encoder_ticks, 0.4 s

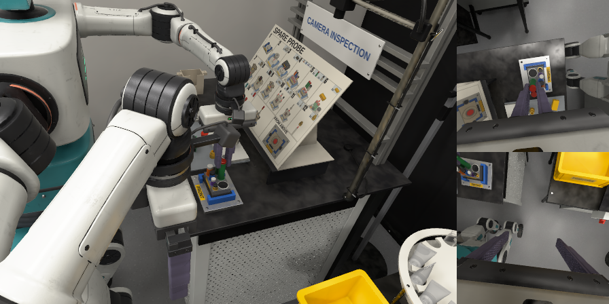R joints 107 97 -79 143 -68 108 -131, 230 -350 224, 0 0 -100, 0 -100 0, 128. L joints 88 3 -91 82 88 -89 -12, 439 -53 106, 0 0 -100, -100 1 0, 17. Torso joints 359. Base. Camera 179 -633 653, 33 70 -63, 93 -35 9
3270,3152,1148,3672,1273,3280,559,128,3046,2082,1017,2978,3046,1036,1914,17,359,0,0,2048

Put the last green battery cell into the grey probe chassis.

3270,3152,1148,3672,1273,3280,558,128,3036,2083,1011,2977,3036,1045,1914,8,359,0,0,2048
